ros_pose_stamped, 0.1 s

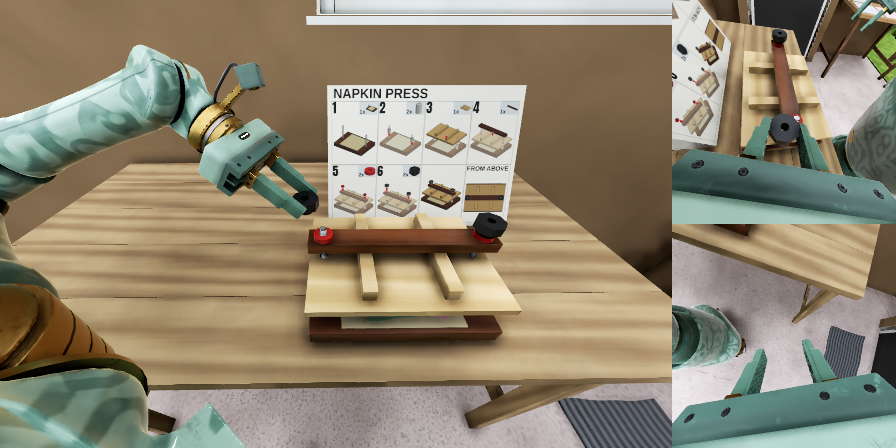R 363 -340 148, 34 25 -91, 87 -45 20, 50. L 426 239 170, 25 -75 -61, -95 -32 0, 36. Base. Head 34 41. Camera 234 48 357, 62 43 -66, 57 -82 0
right_pose: {position: {x: 0.3631, y: -0.3405, z: 0.1484}, orientation: {x: -0.823, y: -0.526, z: -0.215, w: 0.015}}
right_gripper: {position: 0.0502}
left_pose: {position: {x: 0.4258, y: 0.2391, z: 0.1697}, orientation: {x: 0.728, y: -0.524, z: 0.357, w: 0.260}}
left_gripper: {position: 0.0360}
base: {forward: 0.0000, left: 0.0000, turn_left: 0.000}
head: {pan: 0.601, tilt: 0.720}

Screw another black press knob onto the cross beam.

right_pose: {position: {x: 0.3631, y: -0.3406, z: 0.1483}, orientation: {x: -0.823, y: -0.526, z: -0.215, w: 0.015}}
left_pose: {position: {x: 0.4188, y: 0.2084, z: 0.1702}, orientation: {x: 0.716, y: -0.537, z: 0.353, w: 0.273}}
left_gripper: {position: 0.0261}
head: {pan: 0.598, tilt: 0.721}
